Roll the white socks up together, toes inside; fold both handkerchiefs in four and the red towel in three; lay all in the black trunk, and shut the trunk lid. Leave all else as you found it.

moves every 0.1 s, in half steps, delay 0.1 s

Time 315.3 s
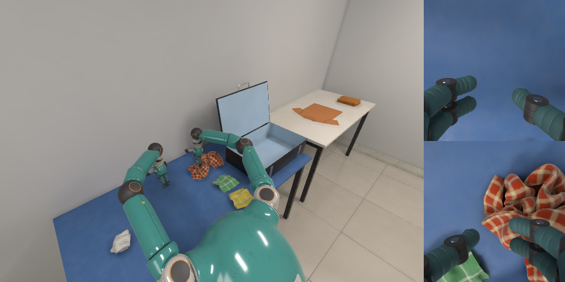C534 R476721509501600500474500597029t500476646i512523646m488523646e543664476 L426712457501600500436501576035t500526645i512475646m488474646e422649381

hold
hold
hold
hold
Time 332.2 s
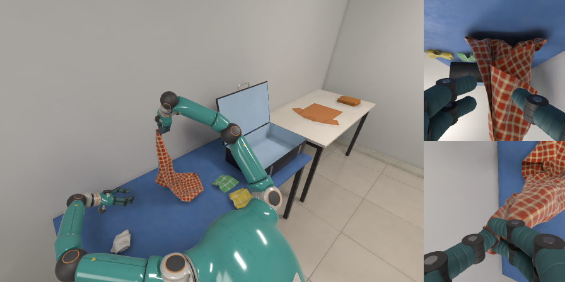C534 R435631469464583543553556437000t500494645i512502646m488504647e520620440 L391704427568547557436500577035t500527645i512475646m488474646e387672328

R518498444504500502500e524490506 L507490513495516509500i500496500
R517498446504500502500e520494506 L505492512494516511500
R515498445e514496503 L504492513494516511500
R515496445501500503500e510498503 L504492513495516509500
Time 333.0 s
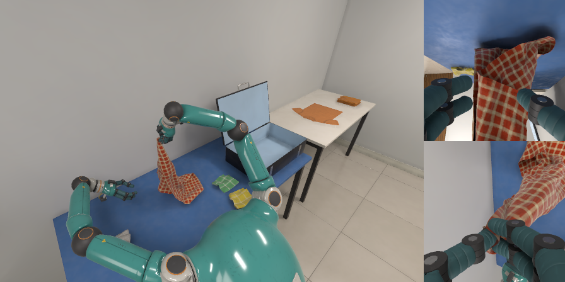C534 R442630445461580546552560439000t500494645i512502646m488504647e527617440 L394701432572560536456498590044t500531645i512470646m488471646e391669346

R515496445503500504500 L507492513497516510500
R515498445e500494491 L507492513497516510500
R517496446502500501500e493498492 L507492513495516509500
R515498445502500501500e493496487 L507492513495516509500
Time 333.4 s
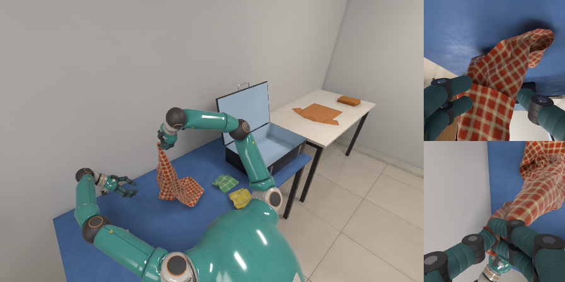C534 R446629432460578548551562440000t500494645i512502646m488504647e528615437 L396699434571566524469499595044t500531645i512470646m488470646e396667359

R515498445504500502500e498490483 L505492512495516509500
R515498449e498492483 L505492512495514509500
R509496469e497496489 L504494509496510507500
R503500490499500502500
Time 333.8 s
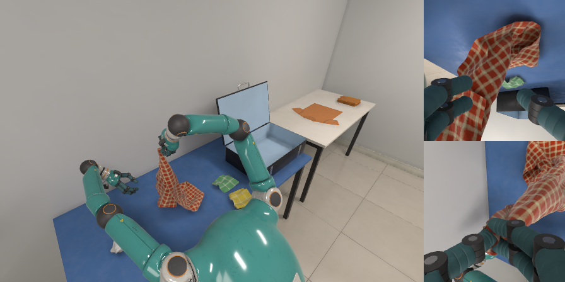C534 R449628422459577549550564442000t500494645i512502646m488504647e527613434 L397698436569571515479500598044t500531645i512470646m488470646e403666371

R498500499 L500500500500500500500
hold
hold
hold
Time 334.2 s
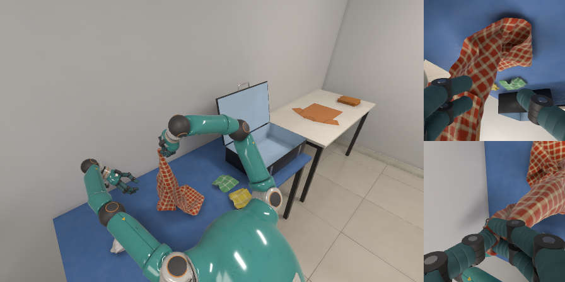C534 R448628422458577549550564441000t500494645i512502646m488504647e527613435 L397698436569571515479500598044t500531645i512470646m488470646e403666371

hold
hold
R502500501 L500498500
hold
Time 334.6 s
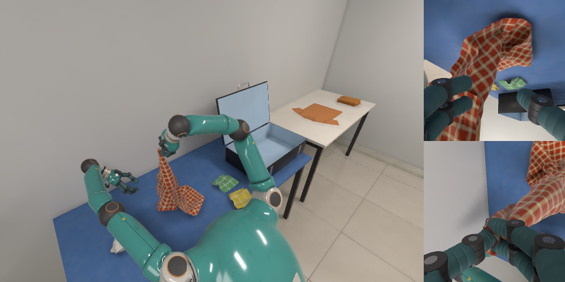C534 R449628422458577549550564441000t500494645i512502646m488504647e527613435 L397698436569571515479500598044t500531645i512470646m488470646e403666371

hold
hold
hold
hold
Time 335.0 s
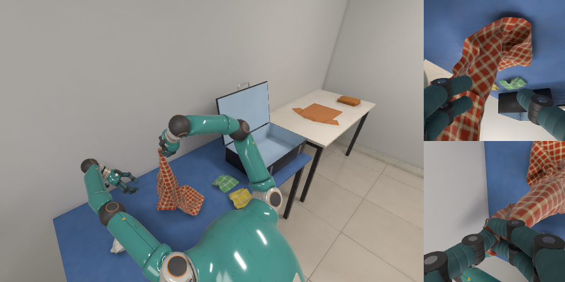C534 R449629422458577549550564441000t500494645i512502646m488504647e528613435 L397697436569571515479500598044t500531645i512470646m488470646e403666371

hold
hold
hold
hold
hold
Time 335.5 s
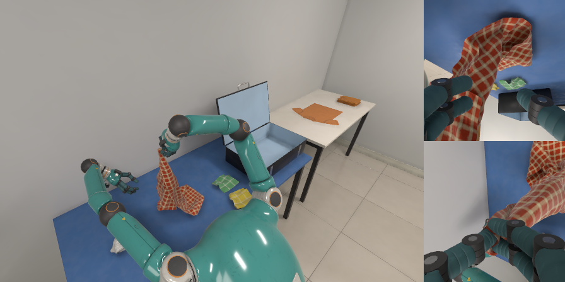C534 R449628422458577549550564441000t500494645i512502646m488504647e528613435 L397697436569571515479500598044t500531645i512470646m488470646e403666371

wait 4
L509498505501510507500
L518496509501522516500t500494499i500505499m500504499
L523496512500526518500t500498500i500502500m500502500
L524496510500526518500t500493499i500505499m500505499
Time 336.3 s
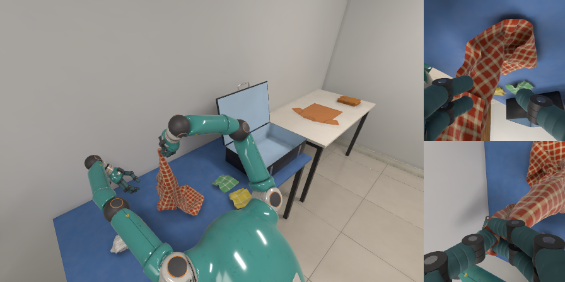C534 R449629422458577549550564441000t500494645i512502646m488504647e528613435 L399697438565575508489499599039t500529645i512472646m488472646e406665374

Re500502500 L522496509500526518500t500501501i500499501m500499501e539478534
R498498499e499502502 L522494509500526518500e539474529
Re499498497 L522494509500524518500m500498501e534478525
Re501500498 L520496508500524518500i500499500e532482521
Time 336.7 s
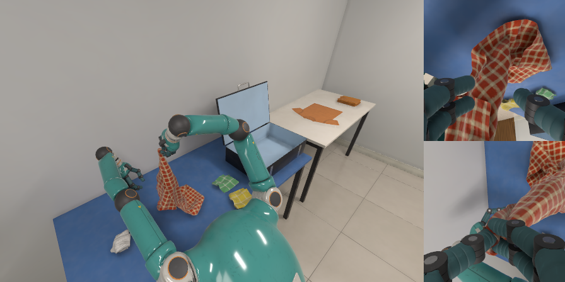C534 R449628422458577549550564441000t500494645i512502646m488504647e527613435 L404696440554584495511499599039t500529646i512472647m488472647e416660383

L512498504499514511500e520490513
Le509494505
L500502500500500500500
hold
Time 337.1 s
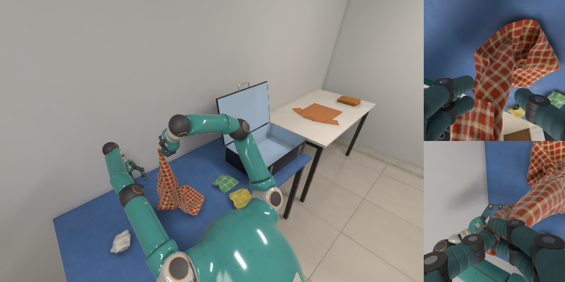C534 R449628422458577549550564441000t500494645i512502646m488504647e528612435 L406696440549587492517500599040t500529646i512472647m488472647e419659385

hold
L500498500
hold
hold
hold
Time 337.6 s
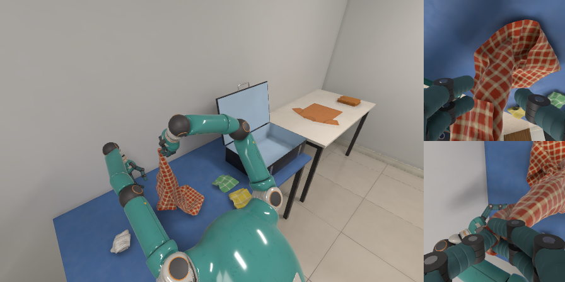C534 R449628422458577549550564441000t500494645i512502646m488504647e527613435 L406696440549587492517500599040t500529646i512472647m488472647e419659385

hold
L512502502503516504500t500495500i500505500m500505500
L525502504504532509500
L532500503506538510500t500495500i500505500m500505500e512466495
L530502502506536510500t500492498i500506499m500506499e513462496
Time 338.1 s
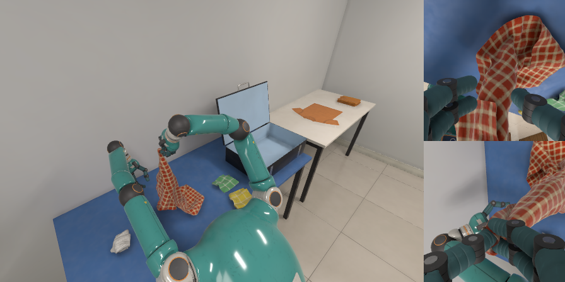C534 R449628422458577549550564441000t500494645i512502646m488504647e527613435 L409696441544589486532499595032t500525646i512476647m488476647e420657385

L529502501506536510500t500499500i500501500m500501500e513466496
L530500502506536510500
L530504502506536510500i500499500m500499500
L530502502506538510500
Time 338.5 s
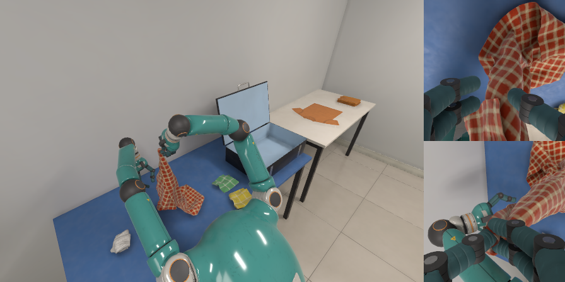C534 R449628422458577549550564441000t500494645i512502646m488504647e527613435 L416697441531593479559498581027t500523645i512478646m488478647e423648383

L530502502506538510500
L530502502506534510500
L520500501503520506500
hold
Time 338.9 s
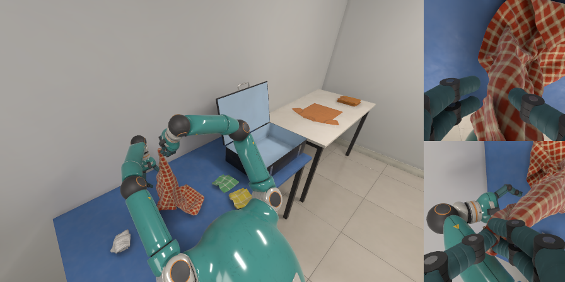C534 R449628422458577549550564441000t500494645i512502646m488504647e527613435 L421697441520595477576500565028t500523646i512478646m488478646e425643382

hold
L497502501500500500500
hold
L501500498
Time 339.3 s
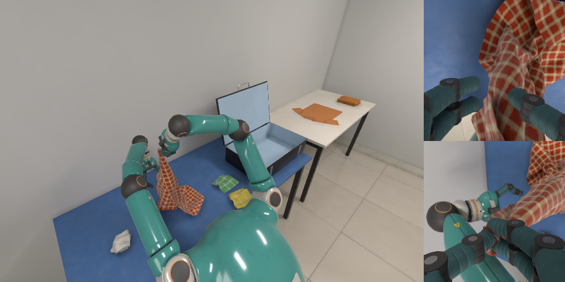C534 R449628422458577549550564441000t500494645i512502646m488504647e527613435 L421697441520595477577500564028t500523646i512478646m488478646e426643382

L503500490
L506502480
L506504476
L503502477
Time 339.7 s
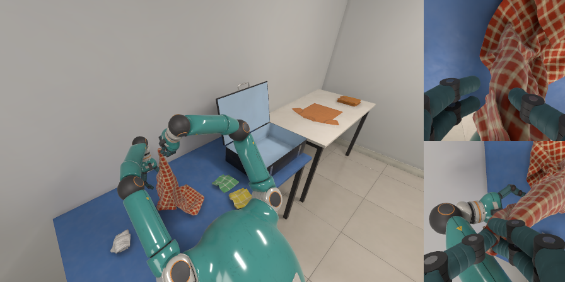C534 R449628422458577549550564441000t500494645i512502646m488504647e527613435 L422698439520595477577500564028t500523646i512478646m488478646e424641379

L502502479
L501502480
L499502481
L498500483
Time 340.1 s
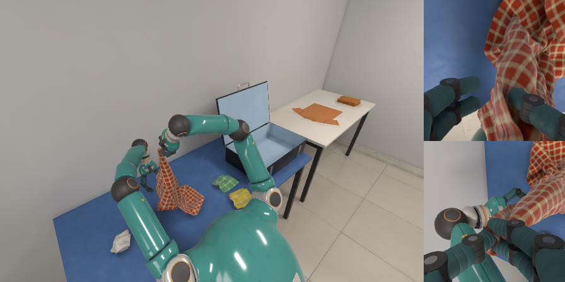C534 R449628422458577549550564441000t500494645i512502646m488504647e527613435 L423698434520595477577500564028t500523646i512478646m488478646e421637374

L499500484e484498483
L502502483e482500482
L505502482
L504500484
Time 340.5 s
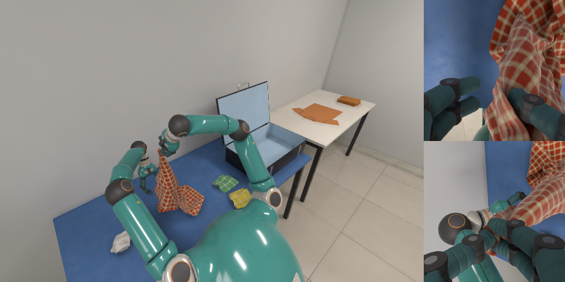C534 R449628422458577549550564441000t500494645i512502646m488504647e527613435 L423699430520595477577500564028t500523646i512478646m488478646e418636369

hold
hold
L500500500
hold
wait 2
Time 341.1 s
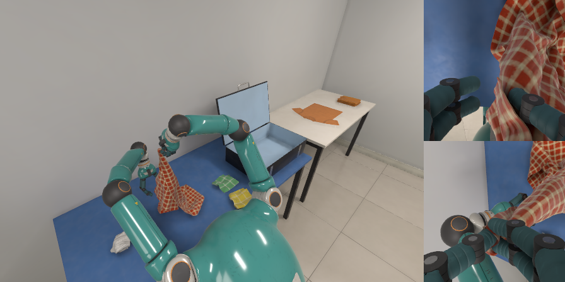C534 R449628422458577549550564441000t500494645i512502646m488504647e527613435 L423699429520595477577500564028t500523646i512478646m488478646e417635368

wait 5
L509502496
L515504492
L518504491
L516502490
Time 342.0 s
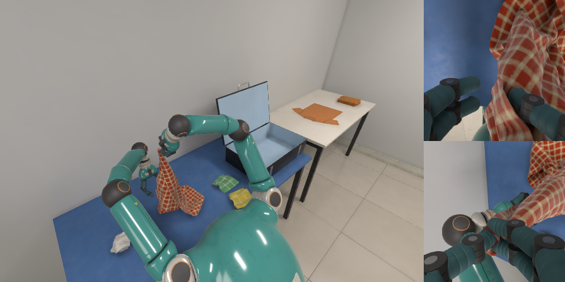C534 R449628422458577549550564441000t500494645i512502646m488504647e527613435 L425699428520595477577500564028t500523646i512478646m488478646e417635367

L512502495
hold
L500500500
hold
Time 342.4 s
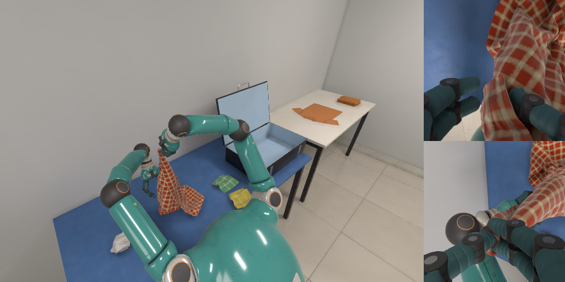C534 R449628422458577549550564441000t500494645i512502646m488504647e527613435 L427699427520595477577500564028t500523646i512478646m488478646e417634366

hold
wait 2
L503500504t500495500i500504500m500505500
L506500505
L508500506t500495500i500504500
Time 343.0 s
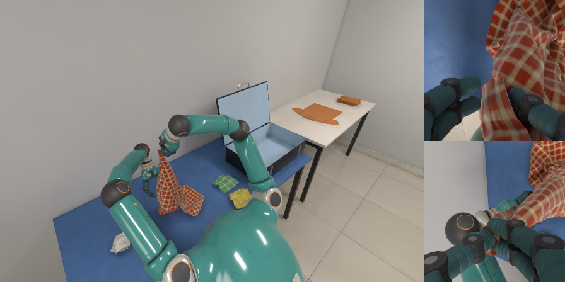C534 R449628422458577549550564441000t500494645i512502646m488504647e527613435 L427699427520595477577500564023t500521646i512480646m488480646e417634367

L506500505t500495500i500504500m500505500
L505500503t500495500i500504500m500505500
L502500501t500495500i500504500m500505500
Lt500495500i500504500m500505500
